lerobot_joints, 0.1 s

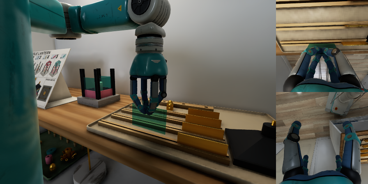R joints 107 78 -68 120 121 -99 10, 354 -247 1050, 0 0 -100, 50 86 0, 126, tips 0 -73 123, 72 0 123, 0 72 123, -72 0 123. L joints 76 81 -64 137 -83 86 49, 332 277 882, 0 0 -100, 91 -41 0, 3, tips 0 8 123, 8 0 123, 0 -8 123, -8 0 123. Torso joints 341. Base. Head 51 12. Camera 137 73 984, 61 76 -21, 78 -63 0
{"right_j1.pos": 107.3, "right_j2.pos": 77.6, "right_j3.pos": -67.9, "right_j4.pos": 120.2, "right_j5.pos": 120.9, "right_j6.pos": -98.8, "right_j7.pos": 10.0, "right_grip.pos": 100, "right_thumb_x.pos": 0.0, "right_thumb_y.pos": -72.6, "right_thumb_z.pos": 123.2, "right_index_x.pos": 72.4, "right_index_y.pos": 0.0, "right_index_z.pos": 123.3, "right_middle_x.pos": 0.0, "right_middle_y.pos": 72.4, "right_middle_z.pos": 123.3, "right_ring_x.pos": -72.4, "right_ring_y.pos": 0.0, "right_ring_z.pos": 123.3, "left_j1.pos": 75.7, "left_j2.pos": 81.2, "left_j3.pos": -63.8, "left_j4.pos": 136.8, "left_j5.pos": -83.5, "left_j6.pos": 86.0, "left_j7.pos": 48.7, "left_grip.pos": 2, "left_thumb_x.pos": 0.0, "left_thumb_y.pos": 7.9, "left_thumb_z.pos": 123.0, "left_index_x.pos": 8.2, "left_index_y.pos": 0.0, "left_index_z.pos": 122.9, "left_middle_x.pos": 0.0, "left_middle_y.pos": -8.1, "left_middle_z.pos": 122.9, "left_ring_x.pos": -7.8, "left_ring_y.pos": 0.0, "left_ring_z.pos": 123.2, "t1.pos": 340.9, "forward.pos": 0.0, "left.pos": 0.0, "turn_left.pos": 0.0, "pan.pos": 51.3, "tilt.pos": 12.2}

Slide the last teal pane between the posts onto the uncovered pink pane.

{"right_j1.pos": 107.3, "right_j2.pos": 77.5, "right_j3.pos": -67.9, "right_j4.pos": 120.3, "right_j5.pos": 120.9, "right_j6.pos": -98.8, "right_j7.pos": 10.1, "right_grip.pos": 100, "right_thumb_x.pos": 0.0, "right_thumb_y.pos": -72.5, "right_thumb_z.pos": 123.2, "right_index_x.pos": 72.3, "right_index_y.pos": 0.0, "right_index_z.pos": 123.3, "right_middle_x.pos": 0.0, "right_middle_y.pos": 72.3, "right_middle_z.pos": 123.3, "right_ring_x.pos": -72.3, "right_ring_y.pos": 0.0, "right_ring_z.pos": 123.3, "left_j1.pos": 77.3, "left_j2.pos": 87.2, "left_j3.pos": -60.1, "left_j4.pos": 134.9, "left_j5.pos": -76.4, "left_j6.pos": 88.6, "left_j7.pos": 34.2, "left_grip.pos": 0, "left_thumb_x.pos": 0.0, "left_thumb_y.pos": -3.7, "left_thumb_z.pos": 116.4, "left_index_x.pos": -7.7, "left_index_y.pos": 0.0, "left_index_z.pos": 112.9, "left_middle_x.pos": 0.0, "left_middle_y.pos": 7.8, "left_middle_z.pos": 113.0, "left_ring_x.pos": 9.9, "left_ring_y.pos": 0.0, "left_ring_z.pos": 112.8, "t1.pos": 341.0, "forward.pos": 0.0, "left.pos": 0.0, "turn_left.pos": 0.0, "pan.pos": 51.3, "tilt.pos": 12.2}
